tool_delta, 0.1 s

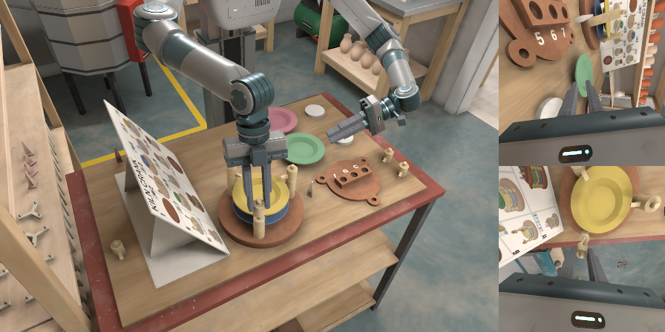R 17 647 533, 6 96 -26, 98 0 22, 26. L 257 754 895, -88 41 -22, -40 -91 -10, 21. Base. Camera 1640, 0 70 71, 100 1 0

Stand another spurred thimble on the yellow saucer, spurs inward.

R503502501501500499474 L500500500 B500500500
